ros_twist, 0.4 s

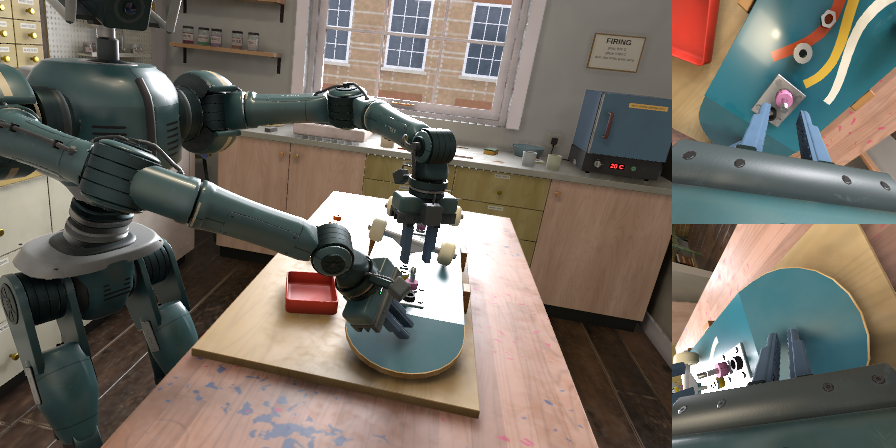R 640 136 70, 36 60 -72, 19 -80 -57, 11. L 584 266 143, -1 1 -100, 65 76 0, 33. Base. Camera 946 -551 492, -53 78 -32, 81 58 10

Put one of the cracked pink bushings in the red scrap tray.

right_twist: {linear: {x: 0.000, y: 0.000, z: 0.000}, angular: {x: 0.00, y: 0.00, z: 0.00}}
right_gripper: {position: 0.012}
left_twist: {linear: {x: 0.003, y: 0.000, z: -0.030}, angular: {x: 0.00, y: 0.00, z: 0.00}}
left_gripper: {position: 0.033}
cmd_vel: {linear: {x: 0.000, y: 0.000}, angular: {z: 0.000}}
